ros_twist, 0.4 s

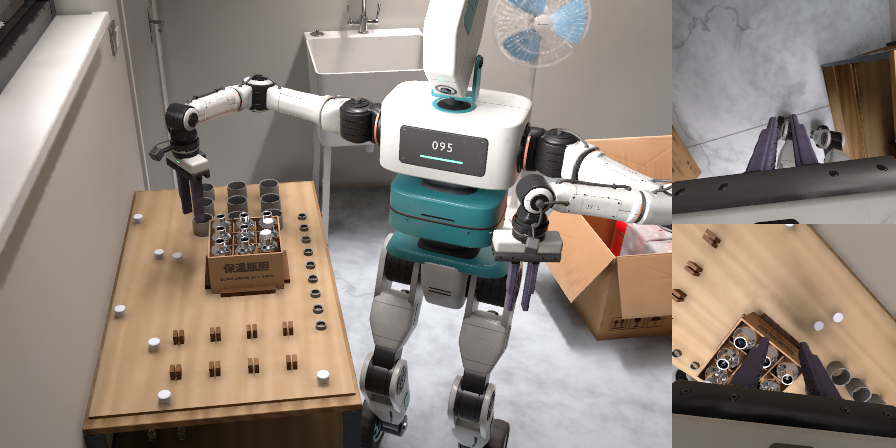R 294 -589 201, 0 1 -100, -46 -89 -1, 48. L 363 239 206, 0 0 -100, 36 -93 0, 20. Base. Camera 1655 373 1145, -79 -33 -51, -39 92 0

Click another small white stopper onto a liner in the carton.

right_twist: {linear: {x: -0.052, y: -0.145, z: -0.161}, angular: {x: 0.00, y: 0.00, z: -0.07}}
right_gripper: {position: 0.048}
left_twist: {linear: {x: 0.000, y: 0.000, z: 0.000}, angular: {x: 0.00, y: 0.00, z: 0.00}}
left_gripper: {position: 0.020}
cmd_vel: {linear: {x: 0.000, y: 0.000}, angular: {z: 0.000}}
